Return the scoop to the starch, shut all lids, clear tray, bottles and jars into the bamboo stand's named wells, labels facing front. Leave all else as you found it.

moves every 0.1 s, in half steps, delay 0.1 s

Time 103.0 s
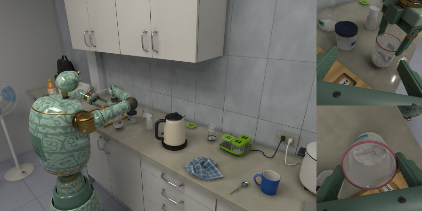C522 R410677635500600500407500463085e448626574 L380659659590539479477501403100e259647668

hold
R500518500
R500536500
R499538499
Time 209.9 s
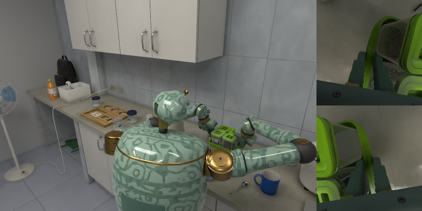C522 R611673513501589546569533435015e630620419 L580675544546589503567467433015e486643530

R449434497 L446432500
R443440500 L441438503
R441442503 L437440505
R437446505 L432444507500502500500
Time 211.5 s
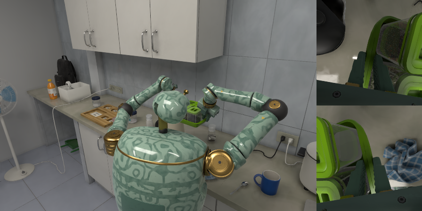C522 R557630520501589546569533435015e608586447 L526633551547588503567467433015e439623544

L482488500
R501498499
hold
hold
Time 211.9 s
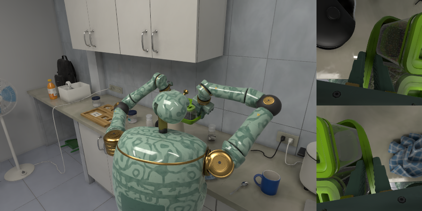C522 R553629520501589546569533435015e607585448 L522631551546589503567467433015e438623543

B501503500
B502508500
L497496500500502500500 B504514500
B506520500
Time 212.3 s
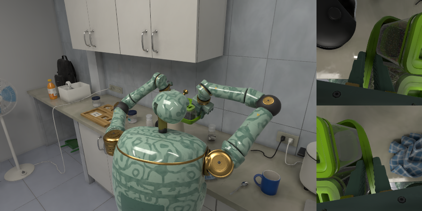C522 R552628521501589546569533435015e606585449 L521631552546589503567467433015e436623544

B507525500
B508530500
B510536500
B512541499
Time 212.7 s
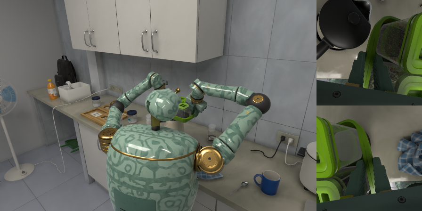C522 R542628529501589546569533435015e595585458 L511631560546589503567467433015e425623554

B513545499
B514550500
B516555500
B517558500
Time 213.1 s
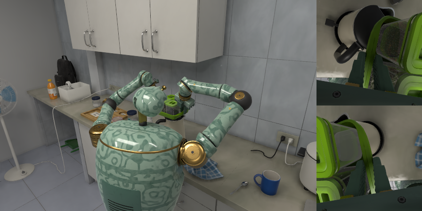C522 R526628542501589546569533435015e578585472 L495631573546589503567467433015e408623568

B517561500
B518563500
B519566500
B520569500
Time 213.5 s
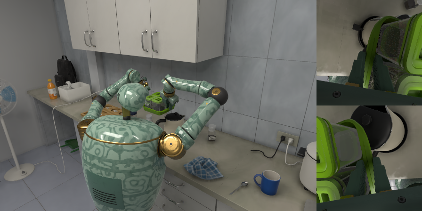C522 R508628557501589546569533435015e562585485 L477631588546589503567467433015e392623580

B520571499
B520572499
B520572500
B521573500
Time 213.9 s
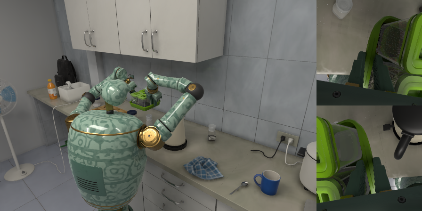C522 R483629577501589546568533435015e537585504 L452631608546589502567467433015e368623600

B521572500
B521572500
B520571500
B519568499
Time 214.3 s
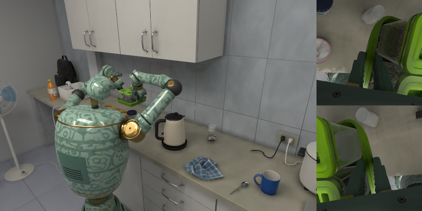C522 R459629597501589546568533435015e512585524 L428631628546589503567467433015e343623620

B519567499
B519564500
B518562500
B516557500
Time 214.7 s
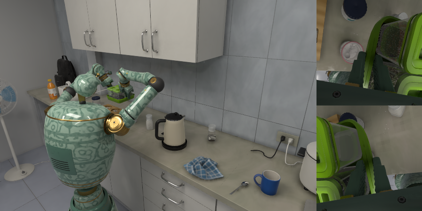C522 R433628618501589546568533435015e484585547 L402631649546589503567467433015e315623644

B515553500
B514550500
B513546500
B512541500
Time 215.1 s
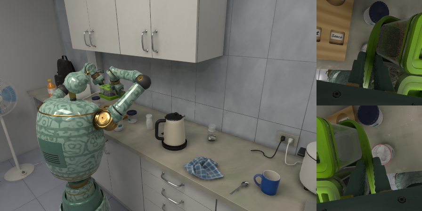C522 R415628632501589546568533435015e467585561 L384631664546589502567467433015e298623658

B510536500
B509530499
B507525499
B505519500
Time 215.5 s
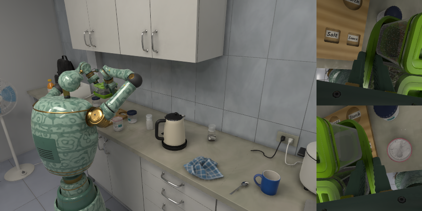C522 R404628641501589546568533435015e458585568 L373631673546589502567467433015e289623665

B504514501
B503508500
hold
hold
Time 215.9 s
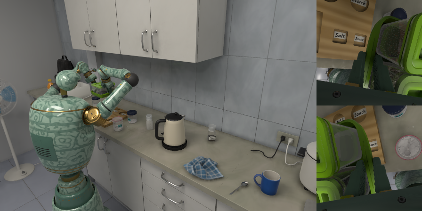C522 R399628646501589546568533435015e453585573 L368631677546589502567467433015e284623669

hold
hold
hold
hold
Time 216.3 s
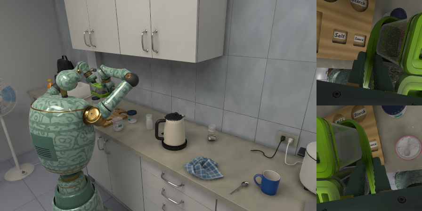C522 R399628645501589546568533435015e453585573 L368631677546589502567467433015e284623669

hold
R484522518 L483520517500500500500
R468544539 L465540536
R458554551500498500500 L456552546
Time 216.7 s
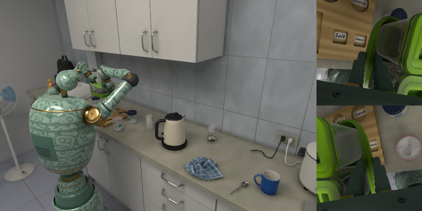C522 R397632647501589546568533435015e451587578 L366634679546589503567467433015e280626669

R459552549 L456550546497500500500
R463552545 L460548542499500501500
R463550545501498499500 L460548542
R462552546 L460548545500500500500
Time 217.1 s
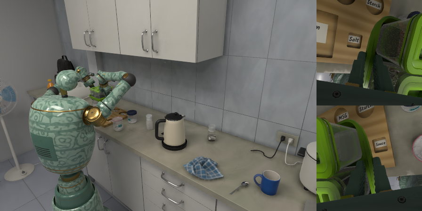C522 R390642657500589546569533435015e446589587 L359644688546589502567467434015e274631669

R459552546 L459550546
R460552545500498500500 L459548543500498500500
R462550546 L459546543
R462550546501498499500 L460546545
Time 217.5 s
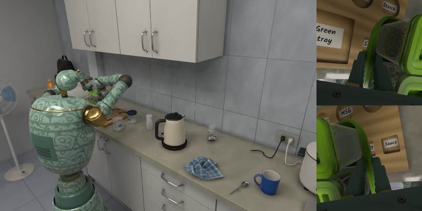C522 R382653667500589546569533436015e439595599 L350655698546589503567467434015e266637667

R460552545501498499500 L459550546
R460552545 L459550546500498500500
R462550546 L460548545
R460550545500498500500 L460548545
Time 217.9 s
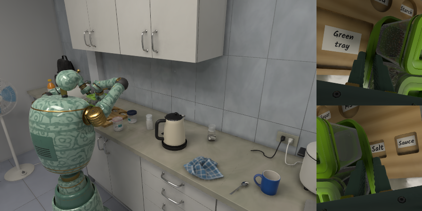C522 R372665679500589546570533436015e427604611 L341667709547588503568466435015e261643665

R460552545 L460550545500498503500
R460552545501496499500 L460550545500496503500
R462550546 L459550546
R460550545 L459550546
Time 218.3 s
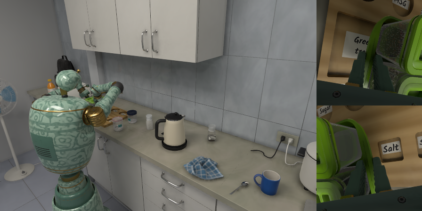C522 R365675688500589546570533437015e419612616 L333677718546589503568466435015e260645664

R463546542 L463546542501496501500
R476528524 L475528526503496503500
R492508506 L491508508
hold
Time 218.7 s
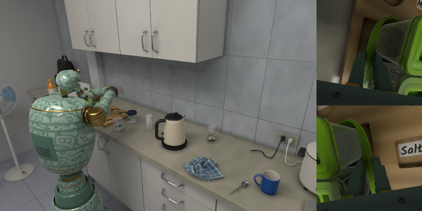C522 R358685697500589546571532437015e408621621 L326687726546589504569467436015e261648664

hold
R499518501 L499516504
R496536504 L496534510
R496536504 L498534509
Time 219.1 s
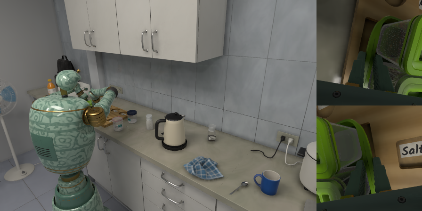C522 R358686697499589546571533437015e408622621 L326688726545589504569468436015e261648664

R499524499 L500524503
R500516494 L500516500500498500500
R500516494 L500514500
R500510497 L500508500
